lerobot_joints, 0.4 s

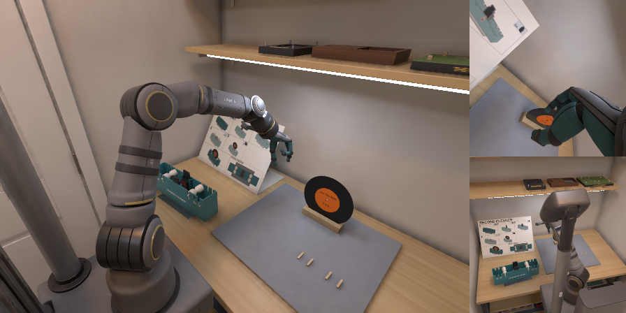R joints -43 24 -40 91 -15 41 33, 571 26 225, -5 -19 -98, 95 -31 2, 23, tips 13 14 105, 13 64 105, 5 37 63. Torso joints 573. Base. Camera -15 -379 627, 59 64 -49, 74 -68 0
{"j1.pos": -42.7, "j2.pos": 24.4, "j3.pos": -39.8, "j4.pos": 90.8, "j5.pos": -15.4, "j6.pos": 40.6, "j7.pos": 33.4, "grip.pos": 29, "thumb_x.pos": 12.5, "thumb_y.pos": 14.2, "thumb_z.pos": 104.6, "index_x.pos": 12.8, "index_y.pos": 63.7, "index_z.pos": 105.4, "middle_x.pos": 5.5, "middle_y.pos": 36.9, "middle_z.pos": 62.5, "t1.pos": 572.9, "forward.pos": 0.0, "left.pos": 0.0, "turn_left.pos": 0.0}

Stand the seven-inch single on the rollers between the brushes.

{"j1.pos": -14.4, "j2.pos": 30.1, "j3.pos": -25.0, "j4.pos": 78.3, "j5.pos": -2.5, "j6.pos": 33.7, "j7.pos": -6.4, "grip.pos": 29, "thumb_x.pos": 12.4, "thumb_y.pos": 14.4, "thumb_z.pos": 104.6, "index_x.pos": 12.8, "index_y.pos": 63.3, "index_z.pos": 105.4, "middle_x.pos": 5.5, "middle_y.pos": 36.9, "middle_z.pos": 62.7, "t1.pos": 572.9, "forward.pos": 0.0, "left.pos": 0.0, "turn_left.pos": 0.0}
